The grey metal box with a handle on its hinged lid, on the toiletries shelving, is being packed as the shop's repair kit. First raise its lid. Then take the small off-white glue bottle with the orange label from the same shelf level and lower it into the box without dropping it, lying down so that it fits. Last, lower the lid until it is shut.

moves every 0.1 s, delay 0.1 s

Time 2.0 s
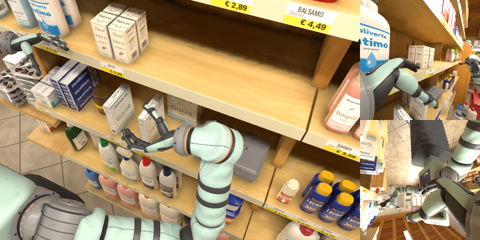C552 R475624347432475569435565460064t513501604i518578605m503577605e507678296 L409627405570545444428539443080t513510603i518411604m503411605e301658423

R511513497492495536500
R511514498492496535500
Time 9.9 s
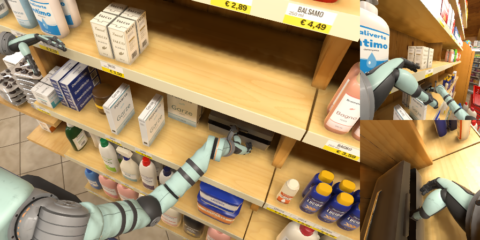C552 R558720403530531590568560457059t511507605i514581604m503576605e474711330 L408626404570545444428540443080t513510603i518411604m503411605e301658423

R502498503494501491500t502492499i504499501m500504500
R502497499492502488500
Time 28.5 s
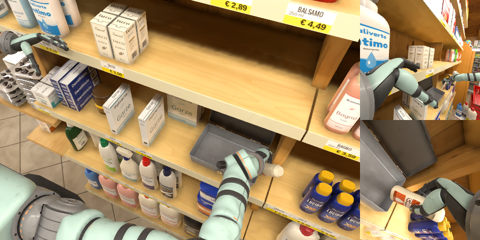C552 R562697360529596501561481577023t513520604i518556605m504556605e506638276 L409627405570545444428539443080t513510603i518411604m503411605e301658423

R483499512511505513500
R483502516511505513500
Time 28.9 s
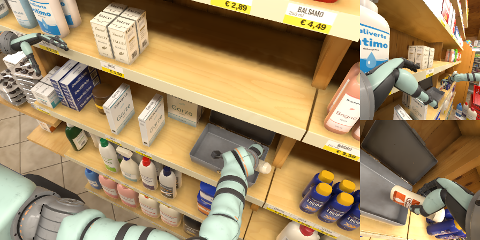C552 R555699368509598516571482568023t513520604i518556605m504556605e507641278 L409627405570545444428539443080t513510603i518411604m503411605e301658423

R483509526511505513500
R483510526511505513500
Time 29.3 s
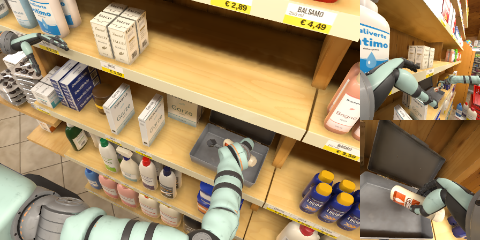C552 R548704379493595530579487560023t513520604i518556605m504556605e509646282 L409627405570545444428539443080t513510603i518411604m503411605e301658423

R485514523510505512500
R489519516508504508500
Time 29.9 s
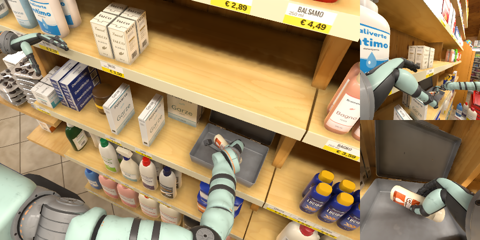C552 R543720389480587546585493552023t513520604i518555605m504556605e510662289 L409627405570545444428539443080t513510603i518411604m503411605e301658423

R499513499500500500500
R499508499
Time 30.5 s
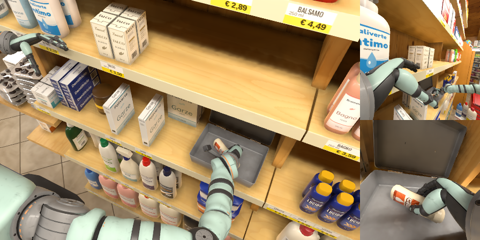C552 R543725389480586546585492552024t514519605i519556605m504556605e509665290 L409627405570545444428540443080t513510603i518411604m503411605e301658423

Rt500499499i500502500m500502500
Rt500498499i500503500m500503500
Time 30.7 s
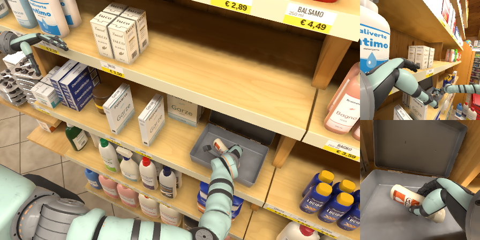C552 R543725389479587546585493552027t514517605i519557605m504557605e509665290 L409627405570545444428539443080t513510603i518411604m503411605e301658423

Rt500495500i500506500m500506500
R499498499t499491500i500511500m500511500
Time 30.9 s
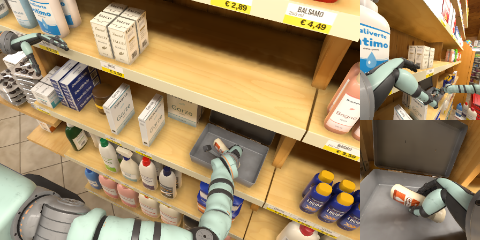C552 R543725389479587546585493552029t514517604i519559605m504558605e509665290 L409627405570545444428539443080t513510603i518411604m503411605e301658423

Rt499493500i499509500
Rt499496500
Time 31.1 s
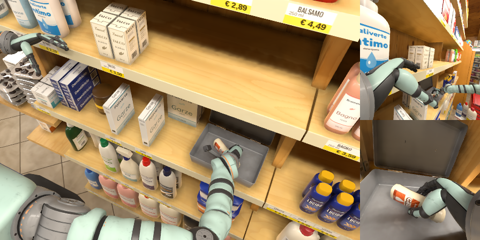C552 R543725389479587546585493552044t513510604i518567605m504567605e509665290 L409627405570545444428540443080t513510603i518411604m503411605e301658423

hold
hold
R499497499i500501500m500501500
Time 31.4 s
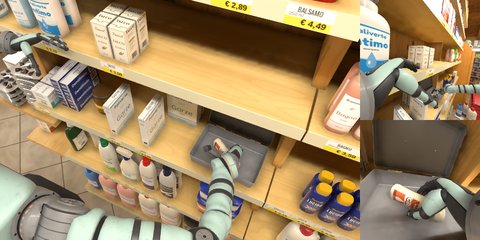C552 R543725389479587546585493552047t513509604i518569605m504569605e509665290 L409627405570545444428540443080t513510603i518411604m503411605e301658423

R498492498
R498485498t500499500i500501500m500501500
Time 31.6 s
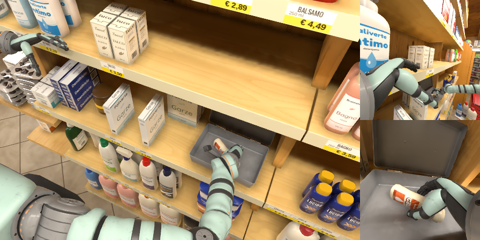C552 R543725389479587546585493552047t513509604i518569605m504569605e509665290 L409627405570545444428539443080t513510603i518411604m503411605e301658423

R497476497i500501500
R496468495i500501500m500501500
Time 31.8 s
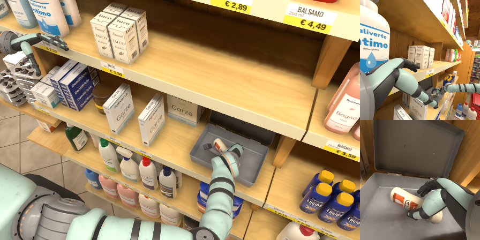C552 R543721388479587546585493552048t513509604i518569605m504569605e510663289 L409627405570545444428539443080t513510603i518411604m503411605e301658423

R496465495i500501500
R496466495
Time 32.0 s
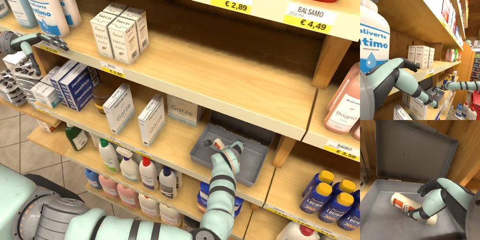C552 R542714387480587546585493552049t513508604i518570605m504570605e510659287 L409627405570545444428539443080t513510603i518411604m503411605e301658423

R497473496
R498482498
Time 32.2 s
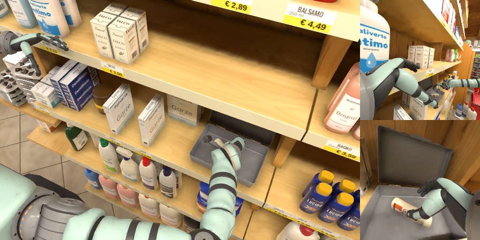C552 R541707386480587546585493552049t513508604i518570605m504570605e510654285 L409627405570545444428540443080t513510603i518411604m503411605e301658423

R499490499
hold
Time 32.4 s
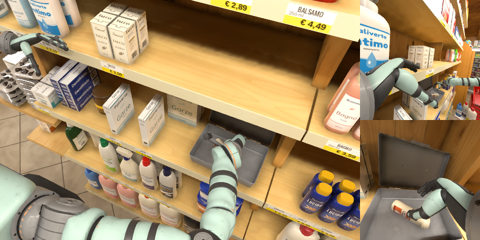C552 R541704386480587546585493552049t513508604i518570605m504570605e509652284 L409627405570545444428540443080t513510603i518411604m503411605e301658423

hold
hold
R499495501500499497500
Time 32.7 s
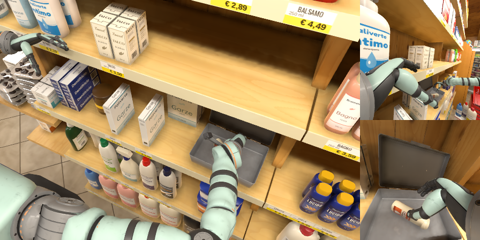C552 R541704386479587546585493552049t513508604i518570605m504570605e509651284 L409627405570545444428539443080t513510603i518411604m503411605e301658423

R501491503500498493500
R503486506500497489500
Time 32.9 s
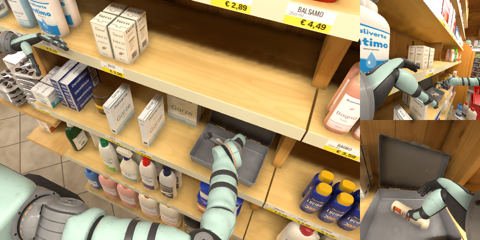C552 R542703386481587545585491553049t513508604i518570605m504570605e509651284 L409627405570545444428539443080t513510603i518411604m503411605e301658423

R504482508499496485500
R504481509499495482500
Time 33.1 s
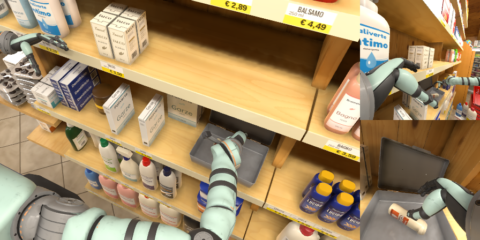C552 R543701388487588545582485555049t513508604i518570605m504570605e509651285 L409627405570545444428540443080t513510603i518411604m503411605e301658423

R505481509499495482500
R505481510499495482500
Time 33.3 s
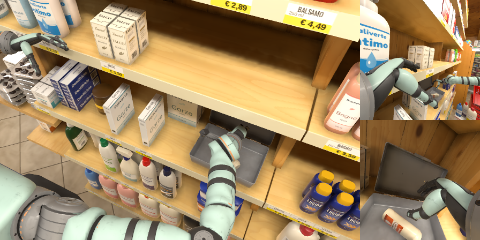C552 R545696390500590543576472559049t513508604i518570605m504570605e510652286 L409627405570545444428539443080t513510603i518411604m503411605e301658423

R506480511500495482500
R507478515500495482500
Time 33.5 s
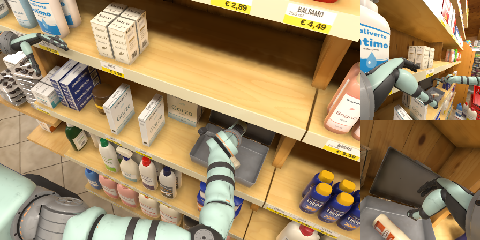C552 R546693392508590543571465561049t513508604i518570605m504570605e510652287 L409627405570545444428539443080t513510603i518411604m503411605e301658423

R508477519499495482500t500501500i500499500
R509477523499496482500m500499500
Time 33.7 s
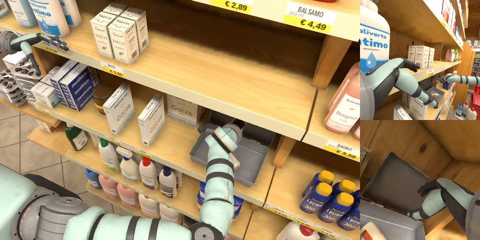C552 R548689395519588543563456564049t513508604i518570605m504570605e510653289 L409627405570545444428540443080t513510603i518411604m503411605e301658423

R510477526500496482500m499500500
R510478527500495483500t500506500i500497500m500499500
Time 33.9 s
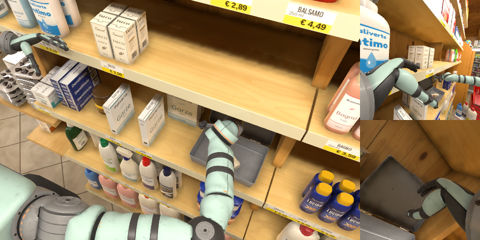C552 R551684400529586543554448567049t513509604i518570605m504570605e511655293 L409627405570545444428540443080t513510603i518411604m503411605e301658423

R511481527499496485500t500501500i500499500m500500501e500503528
R513491529499497490500t500505500i500497500m500498500
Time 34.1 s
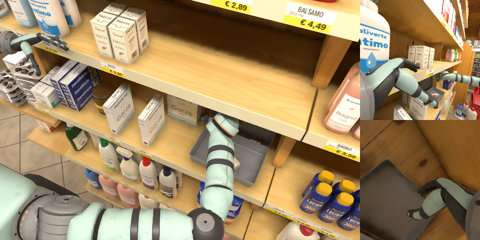C552 R554679407538581544544442569047t513510604i518569605m503570605e511656299 L409627405570545444428539443080t513510603i518411604m503411605e301658423

R514503530499498495500t500499500i500500499
R511513523i500501500m500499500
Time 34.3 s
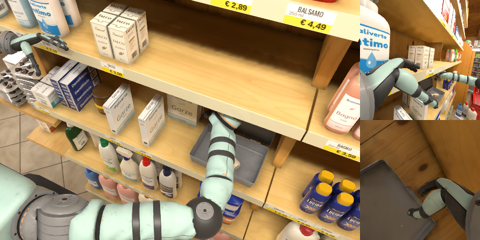C552 R557677413544579544538440570044t513512604i518568605m504569605e511657306 L409627405570545444428540443080t513510603i518411604m503411605e301658423

R506519515499500500500i500501500
R502518505
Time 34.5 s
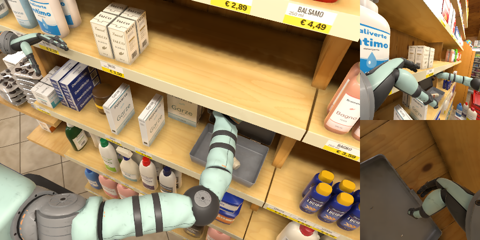C552 R560680419544578543536440571044t513512604i518568605m504568605e510659313 L409627405570545444428539443080t513510603i518411604m503411605e301658423

R499512498
R498506497500501500500
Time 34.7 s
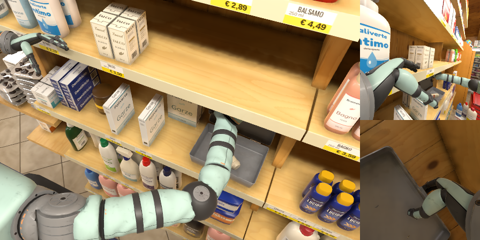C552 R561685421544579543536441572045t513511604i518568605m504568605e509661315 L409627406570545444428539443080t513510603i518411604m503411605e301658423

hold
hold
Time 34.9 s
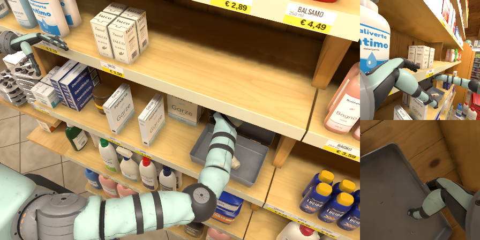C552 R561687421544579542537441572045t513511604i518568605m504568605e509663315 L409627405570545444428540443080t513510603i518411604m503411605e301658423

hold
R495496493499500500500t500501500
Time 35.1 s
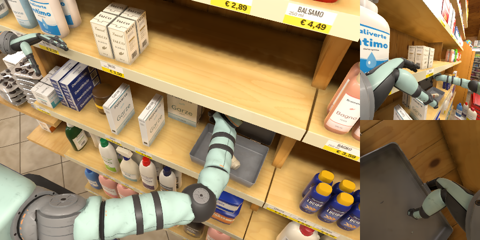C552 R561687421545579542537441572045t513511604i518568605m504568605e509663315 L409627405570545444428540443080t513510603i518411604m503411605e301658423

R492492485t500505500i500497500m500498500
R488489476t500502500i500498500
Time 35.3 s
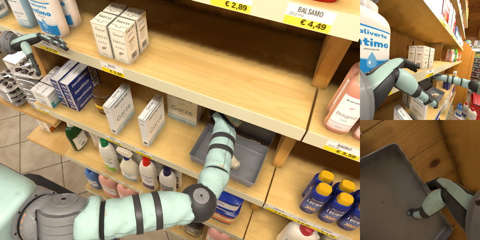C552 R560686419545579541537441572045t513511604i518568605m504568605e510662312 L409627406570545444428539443080t513510603i518411604m503411605e301658423

R485487470499500501500t500503500i500498500m500499500
R483488466t500508499i500494500m500497500
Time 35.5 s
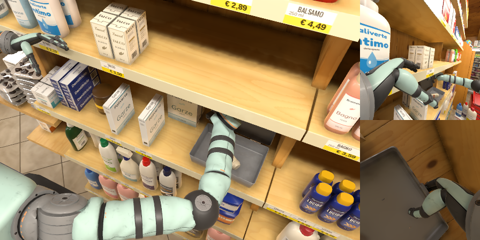C552 R557684413545579541537442572041t513514605i518567605m504567605e511660304 L409627406570545444428539443080t513510603i518411604m503411605e301658423

R482491464t501515497i500489499m500495499e501483463
R481496463502499499500t501518496i499488498m500494498
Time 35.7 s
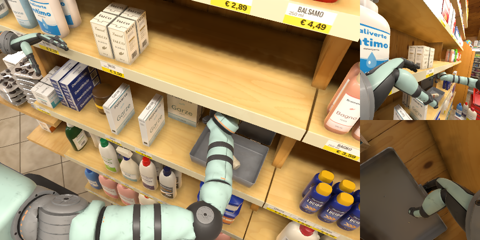C552 R555682408544580541537442573039t513515604i518566605m504567605e511658300 L409627405570545444428540443080t513510603i518411604m503411605e301658423

R481501462503500499500
R481507463506500498500t499490502i500504501m500500501
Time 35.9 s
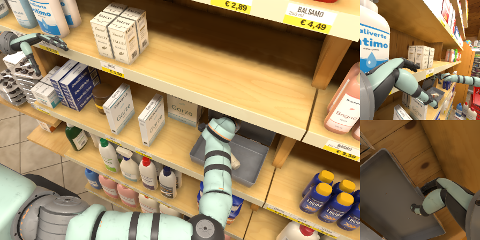C552 R550681400545579542537441572022t514526602i518558604m504563604e510655291 L409627405570545444428540443080t513510603i518411604m503411605e301658423

R482513465508500496500t499485504
R482518467510500495500t499484502i501507501
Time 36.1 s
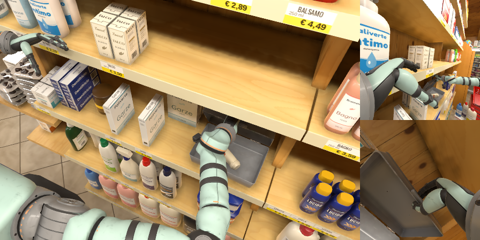C552 R546684390547575546535436568024t513524603i517559605m504562605e508654278 L409627405570545444428539443080t513510603i518411604m503411605e301658423

R483524469512499494500t499490501i500503500
R485527472513499494500i500501500e485542471
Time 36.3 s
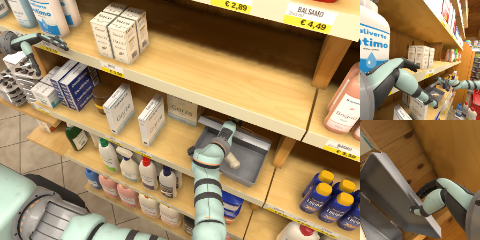C552 R543687385549571551533431565034t513516605i518562605m504563605e507656275 L409627405570545444428539443080t513510603i518411604m503411605e301658423

R488529475512500494500e481549476
R489530479510501494500t499502500e478550480
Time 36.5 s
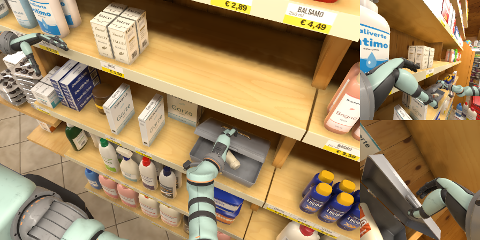C552 R539693379552563558529424558041t513510605i518563605m504563605e504665268 L409627405570545444428540443080t513510603i518411604m503411605e301658423

R491528483508501495500t500503500i500499500m500499500e477546486
R493524487507500497500t500511498i500495499m500497499e480536490
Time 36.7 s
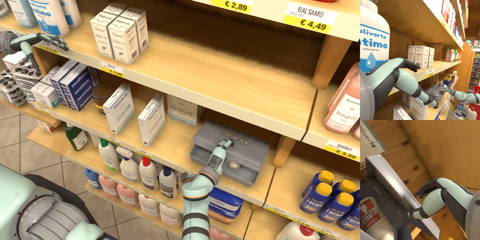C552 R537700374555556562526418551042t513509605i518563605m504563605e499676264 L409627405570545444428539443080t513510603i518411604m503411605e301658423

R494520490505500497500t501516498i500492499m500496499
R495515493t501521496i500490498m500495499
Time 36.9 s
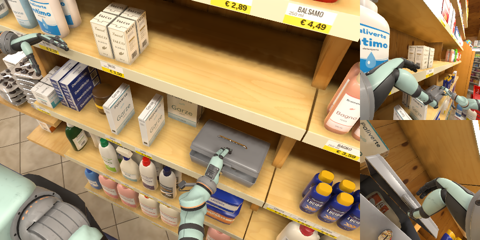C552 R536707371556551565524414546036t513513605i518560605m504561605e492687261 L409627405570545444428539443080t513510603i518411604m503411605e301658423

R496512495501500499500t500498500i500507501m500505501
R496510496i500510501
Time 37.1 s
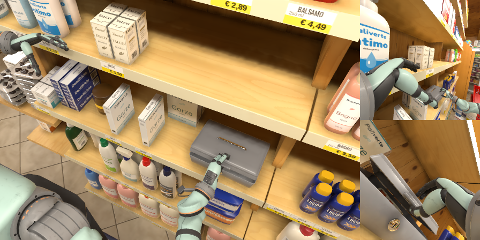C552 R535710369557549566523413545026t513519604i518558605m504559604e490690260 L409627405570545444428539443080t513510603i518411604m503411605e301658423

R496509496t500492501i500510501
R497506497i500503500
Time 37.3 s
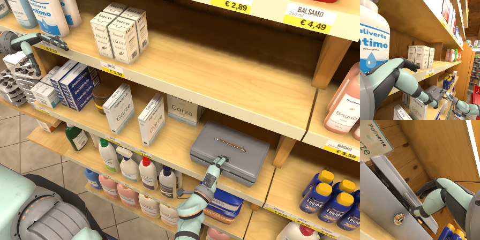C552 R535712369557549566523413544036t513514604i518563605m504563605e490691260 L409627405570545444428539443080t513510603i518411604m503411605e301658423

R498503497t500499500
R499501498t500501500
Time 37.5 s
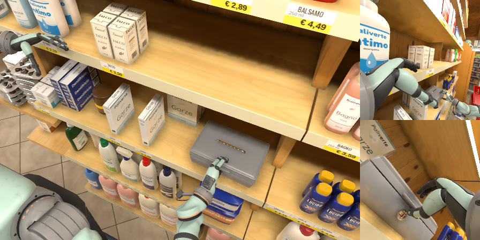C552 R534714368557549566523413544043t513511605i518567606m504565606e489692260 L409627405570545444428540443080t513510603i518411604m503411605e301658423

Rt500502500i500499500
hold
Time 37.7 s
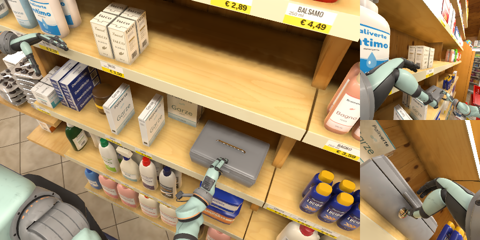C552 R534715368557549566523413544042t513511605i518566605m504565606e489692260 L409627405570545444428540443080t513510603i518411604m503411605e301658423

hold
R497496496t500498500i500503500m500503500
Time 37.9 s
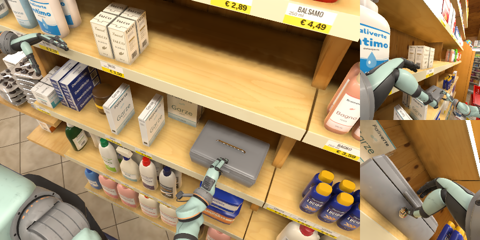C552 R534715368557549566523413544040t513513605i518566605m504565606e489692260 L409627405570545444428539443080t513510603i518411604m503411605e301658423

R495494492
R491489484499500500500t500494500i500506500m500506500
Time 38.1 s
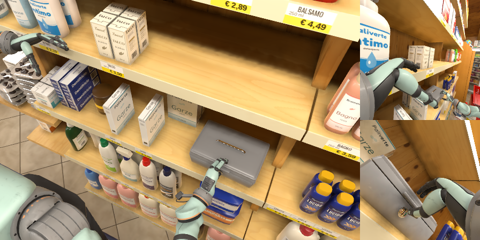C552 R534714367557549566523413544042t513512605i518567605m504567606e489691259 L409627405570545444428539443080t513510603i518411604m503411605e301658423

R487484475498500501500t500498500i500502500m500502500e497476476
R484478469498500502500t500493500i500506500m500506500e496467471
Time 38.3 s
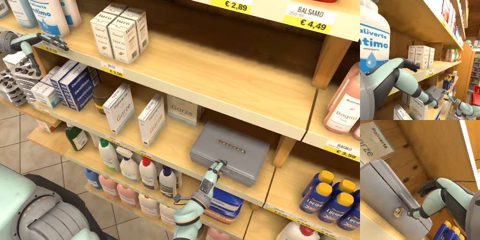C552 R531711361557551565524414546049t513509605i518571605m504570606e487686253 L409627405570545444428539443080t513510603i518411604m503411605e301658423

R483476467497500502500i500505500m500506500
R486480473497500501500
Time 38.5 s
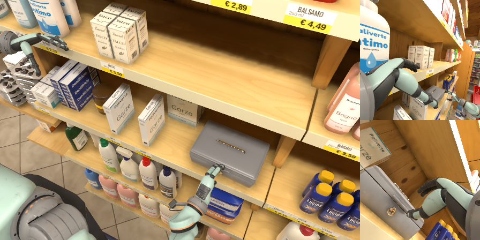C552 R528707356556553564525416547053t513507605i518573606m504572606e487682249 L409627405570545444428540443080t513510603i518411604m503411605e301658423

R489485481
R494491490499500500500
